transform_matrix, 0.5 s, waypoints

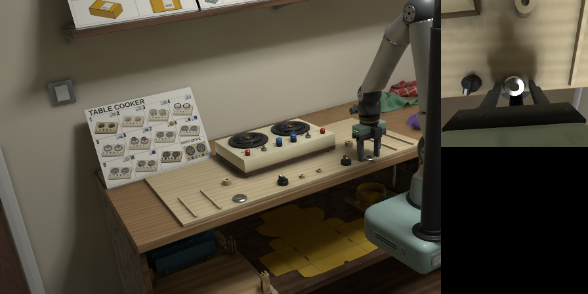R 347 -31 24, 1 0 -100, -2 -100 0, 60. Base. Camera -776 1033 690, 85 -38 -36, -45 -89 -11
matrix: 1.000 -0.018 0.007 0.347 -0.018 -1.000 -0.001 -0.031 0.007 0.001 -1.000 0.024; gripper: 0.060
base: 0.000 0.000 0.000

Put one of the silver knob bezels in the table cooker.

matrix: 1.000 -0.018 0.007 0.348 -0.018 -1.000 -0.002 -0.030 0.007 0.002 -1.000 0.028; gripper: 0.036
